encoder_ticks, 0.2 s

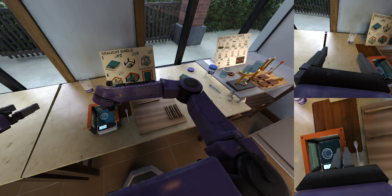R joints 92 10 91 95 33 105 50, 510 71 120, 44 3 -90, 4 -100 -1, 10. L joints 154 -1 -46 122 130 -74 70, 524 441 230, 88 -19 -42, -21 -98 0, 94. Torso joints 637. Base. Head -16 49. Camera 125 -22 590, 63 -18 -75, -28 -96 0
3089,2159,3082,3126,2420,3245,2618,10,3800,2042,1527,3431,3526,1208,2840,94,637,0,0,2048,1866,2605

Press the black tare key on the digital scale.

3110,2141,3064,3229,2382,3293,2706,0,3799,2042,1527,3430,3525,1208,2840,94,637,0,0,2048,1868,2604
